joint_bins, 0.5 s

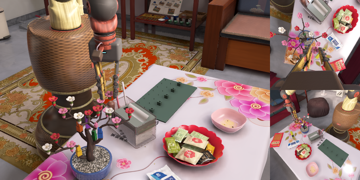R joints 39 41 18 58 1 63 -150, 616 -464 377, 0 2 -100, 94 35 0, 27. Torso joints 68. Base. Camera 1082 -1112 855, -42 75 -51, 87 49 -1

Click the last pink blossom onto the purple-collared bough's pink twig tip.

143 180 95 66 128 170 111 46 128 128 128 128
